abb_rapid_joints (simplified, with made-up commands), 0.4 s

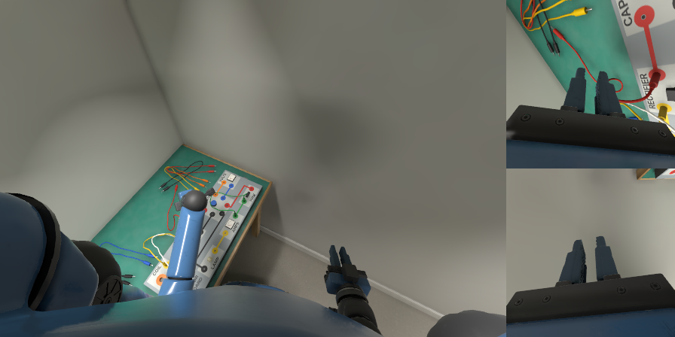R joints 0 -62 144 0 -21 0, 284 -216 255, 87 0 -49, 0 100 0, 18. L joints 5 -13 113 -29 -81 118, 414 351 122, 27 50 -82, -76 -42 -50, 18. Torso joints 805. Base. Camera 101 11 900, 57 9 -82, 16 -99 0
T_ROB_R: MoveAbsJ [0.1,-61.5,143.8,0.3,-21.3,-0.4], v10, fine, tool0;
T_ROB_R: g_MoveTo 18.4;
T_ROB_L: MoveAbsJ [5.0,-12.8,112.8,-28.7,-80.7,118.4], v10, fine, tool0;
T_ROB_L: g_MoveTo 18.3;
Set_torso [805.0];
Set_base [0.0,0.0,0.0];

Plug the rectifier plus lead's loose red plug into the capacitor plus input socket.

T_ROB_L: MoveAbsJ [13.6,-10.4,109.6,-20.1,-73.6,125.8], v100, fine, tool0;
Set_base [0.1,-0.2,0.0];
